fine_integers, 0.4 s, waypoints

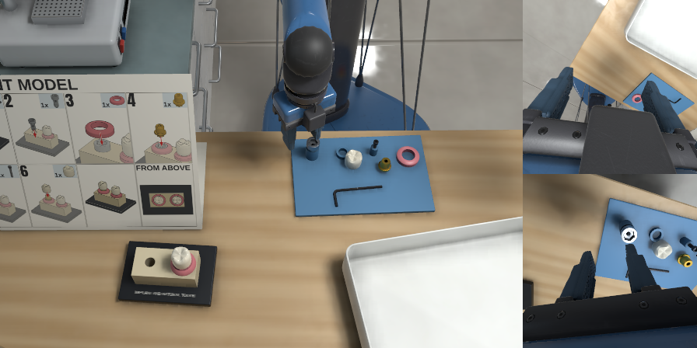R 350 -350 110, 0 0 -100, 0 100 0, 42. L 638 -2 267, 0 0 -100, 0 -100 0, 94. Base. Camera 885 -678 1039, -46 21 -86, 43 90 -1
34967,-35007,10967,-19,-31403,-16,4160,63770,-212,26673,-31405,7,7,9400,0,0,0

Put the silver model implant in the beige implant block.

34148,-32194,10615,-7,-31411,-96,4160,63762,-203,26677,-31408,8,0,9400,-3,5,1
